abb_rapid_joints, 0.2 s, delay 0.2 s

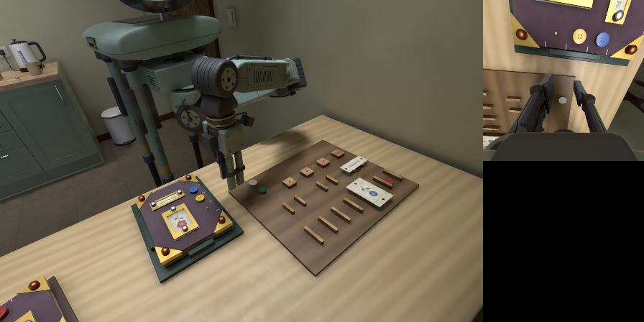R joints -43 107 65 114 -117 -104 12, 597 -124 942, -1 -1 -100, -100 0 1, 36. Torso joints 543. Base. Camera 1003 -375 1324, -66 48 -58, 64 76 -10
MoveAbsJ [-43.0,107.1,64.9,113.8,-117.0,-104.3,11.8], vmax, fine, tool0;
g_MoveTo 36.1;
Set_torso [543.1];
Set_base [0.0,0.0,0.0];

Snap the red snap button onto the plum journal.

MoveAbsJ [-51.8,108.1,70.3,102.1,-112.3,-104.5,36.3], vmax, fine, tool0;
g_MoveTo 52.3;
Set_base [0.2,-0.1,0.0];
